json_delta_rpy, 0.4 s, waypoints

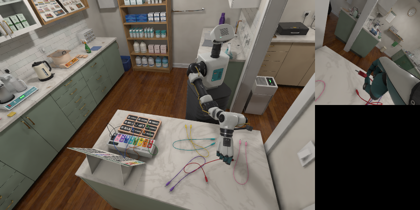R 698 -291 1116, 16 -4 -99, 85 -50 16, 0, tips 17 38 106, 19 54 108, 6 45 63, -11 43 56, -22 42 51. Base. Camera 998 -663 1898, -73 11 -68, 24 97 -9

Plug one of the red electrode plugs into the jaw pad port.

{"arm": {"position": {"x": -18.3, "y": -14.7, "z": 125.1}, "rotation": {"roll": -1.1, "pitch": -7.1, "yaw": 6.1}, "thumb": {"thumb_x": 1.2, "thumb_y": 4.6, "thumb_z": -2.6}, "index": {"index_x": 0.9, "index_y": -5.2, "index_z": -3.2}, "middle": {"middle_x": 0.0, "middle_y": 0.0, "middle_z": -0.1}, "ring": {"ring_x": -0.2, "ring_y": 0.2, "ring_z": -0.3}, "little": {"little_x": 0.8, "little_y": -0.9, "little_z": 0.7}}, "base": {"forward": 0.0, "left": -0.1, "turn_left": 0.0}}
